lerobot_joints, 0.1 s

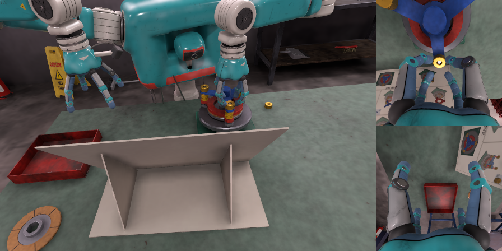R joints 106 97 -85 130 115 -89 116, 326 -340 224, -1 0 -100, 47 -88 -1, 126, tips 0 -73 123, 72 0 123, 0 72 123, -72 0 123. L joints 98 28 -73 92 -81 91 -165, 418 9 164, -1 1 -100, -37 93 1, 36, tips 0 25 123, 26 0 123, 0 -25 124, -25 0 124. Torso joints 404. Base. Camera 854 -246 490, -74 21 -64, 34 94 -9
{"right_j1.pos": 105.7, "right_j2.pos": 96.6, "right_j3.pos": -85.4, "right_j4.pos": 129.7, "right_j5.pos": 114.6, "right_j6.pos": -88.7, "right_j7.pos": 115.5, "right_grip.pos": 100, "right_thumb_x.pos": 0.0, "right_thumb_y.pos": -72.6, "right_thumb_z.pos": 123.2, "right_index_x.pos": 72.4, "right_index_y.pos": 0.0, "right_index_z.pos": 123.3, "right_middle_x.pos": 0.0, "right_middle_y.pos": 72.4, "right_middle_z.pos": 123.3, "right_ring_x.pos": -72.4, "right_ring_y.pos": 0.0, "right_ring_z.pos": 123.3, "left_j1.pos": 98.1, "left_j2.pos": 28.2, "left_j3.pos": -73.0, "left_j4.pos": 91.8, "left_j5.pos": -81.1, "left_j6.pos": 91.1, "left_j7.pos": -164.9, "left_grip.pos": 29, "left_thumb_x.pos": 0.0, "left_thumb_y.pos": 24.9, "left_thumb_z.pos": 123.1, "left_index_x.pos": 25.6, "left_index_y.pos": 0.0, "left_index_z.pos": 122.9, "left_middle_x.pos": 0.0, "left_middle_y.pos": -24.9, "left_middle_z.pos": 123.5, "left_ring_x.pos": -25.1, "left_ring_y.pos": 0.0, "left_ring_z.pos": 123.5, "t1.pos": 403.6, "forward.pos": 0.0, "left.pos": 0.0, "turn_left.pos": 0.0}

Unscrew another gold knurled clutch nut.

{"right_j1.pos": 105.7, "right_j2.pos": 96.6, "right_j3.pos": -85.4, "right_j4.pos": 129.7, "right_j5.pos": 114.6, "right_j6.pos": -88.7, "right_j7.pos": 115.5, "right_grip.pos": 100, "right_thumb_x.pos": 0.0, "right_thumb_y.pos": -72.5, "right_thumb_z.pos": 123.2, "right_index_x.pos": 72.3, "right_index_y.pos": 0.0, "right_index_z.pos": 123.3, "right_middle_x.pos": 0.0, "right_middle_y.pos": 72.3, "right_middle_z.pos": 123.3, "right_ring_x.pos": -72.3, "right_ring_y.pos": 0.0, "right_ring_z.pos": 123.3, "left_j1.pos": 96.4, "left_j2.pos": 28.3, "left_j3.pos": -73.9, "left_j4.pos": 92.8, "left_j5.pos": -82.7, "left_j6.pos": 89.4, "left_j7.pos": -164.6, "left_grip.pos": 22, "left_thumb_x.pos": 0.0, "left_thumb_y.pos": 20.1, "left_thumb_z.pos": 123.0, "left_index_x.pos": 21.6, "left_index_y.pos": 0.0, "left_index_z.pos": 122.9, "left_middle_x.pos": 0.0, "left_middle_y.pos": -19.0, "left_middle_z.pos": 123.0, "left_ring_x.pos": -19.2, "left_ring_y.pos": 0.0, "left_ring_z.pos": 123.0, "t1.pos": 403.6, "forward.pos": 0.0, "left.pos": 0.0, "turn_left.pos": 0.0}
